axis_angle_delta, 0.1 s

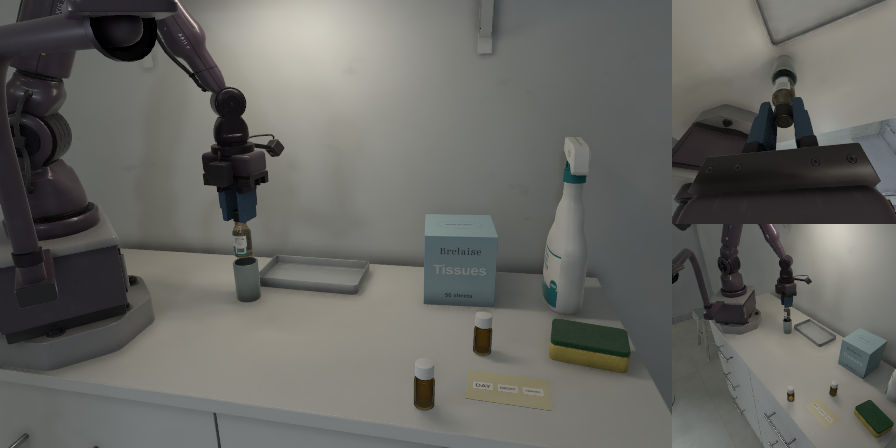R 274 -60 162, 0 0 -100, 57 -82 0, 23. Camera 12 -849 407, 47 82 -32, 86 -51 -4

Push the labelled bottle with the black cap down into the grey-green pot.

position: 0.0 0.0 -0.4; rotation: 0.03 -0.94 -0.33 0.1; gripper: 0.0
